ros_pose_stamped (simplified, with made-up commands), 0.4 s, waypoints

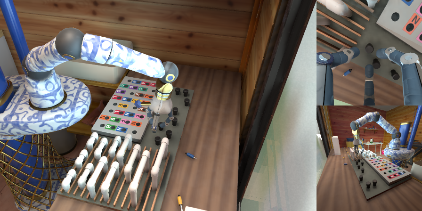R 534 -148 127, -15 -4 -99, 25 97 -8, 34, tips 0 -29 145, 20 12 144, -20 12 144. Base. Camera 540 -947 920, 0 76 -65, 100 0 1
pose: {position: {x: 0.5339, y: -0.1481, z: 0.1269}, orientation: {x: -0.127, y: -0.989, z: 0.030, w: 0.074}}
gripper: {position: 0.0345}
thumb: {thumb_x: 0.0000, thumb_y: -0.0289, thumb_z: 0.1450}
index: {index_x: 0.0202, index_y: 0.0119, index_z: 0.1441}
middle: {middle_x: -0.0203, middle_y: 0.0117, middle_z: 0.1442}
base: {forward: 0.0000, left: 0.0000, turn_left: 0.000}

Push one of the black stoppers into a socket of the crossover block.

pose: {position: {x: 0.5421, y: -0.1457, z: 0.0900}, orientation: {x: -0.131, y: -0.988, z: 0.030, w: 0.070}}
gripper: {position: 0.0491}
thumb: {thumb_x: 0.0000, thumb_y: -0.0327, thumb_z: 0.1469}
index: {index_x: 0.0282, index_y: 0.0161, index_z: 0.1467}
middle: {middle_x: -0.0281, middle_y: 0.0160, middle_z: 0.1466}
base: {forward: -0.0001, left: -0.0001, turn_left: 0.000}
